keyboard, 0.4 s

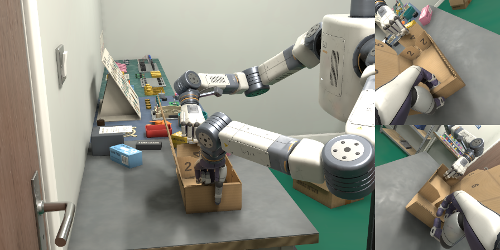R 20 513 1473, -3 99 -14, 18 -14 -97, 0, tips 18 37 104, 19 56 105, 6 44 68, -10 41 60, -21 40 55. L 64 544 1166, 0 99 -11, 8 -11 -99, 5, tips 16 -34 124, 23 -54 123, 6 -53 123, -10 -43 53, -22 -42 50. Base. Camera 582, -1 28 96, 100 2 0

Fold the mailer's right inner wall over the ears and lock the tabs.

R> thumb 1 5 -2 index 1 -5 -2 L> x5
